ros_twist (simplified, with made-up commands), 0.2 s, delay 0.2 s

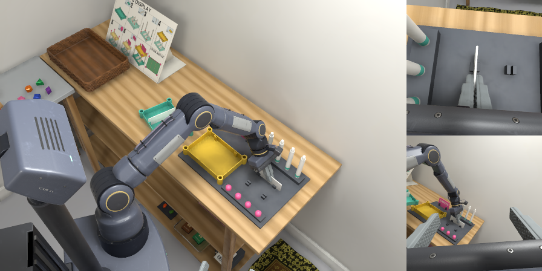R 301 -158 446, 60 80 -7, 74 -52 43, 110. L 624 269 43, 24 -44 -86, -87 -49 1, 2. Base. Camera 174 -429 1327, 16 59 -79, 97 -26 0

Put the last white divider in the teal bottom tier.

right_twist: {linear: {x: 0.000, y: 0.000, z: 0.000}, angular: {x: 0.00, y: 0.00, z: 0.00}}
right_gripper: {position: 0.110}
left_twist: {linear: {x: -0.047, y: 0.066, z: 0.122}, angular: {x: 0.00, y: 0.01, z: 0.27}}
left_gripper: {position: 0.000}
cmd_vel: {linear: {x: 0.000, y: 0.000}, angular: {z: 0.00}}
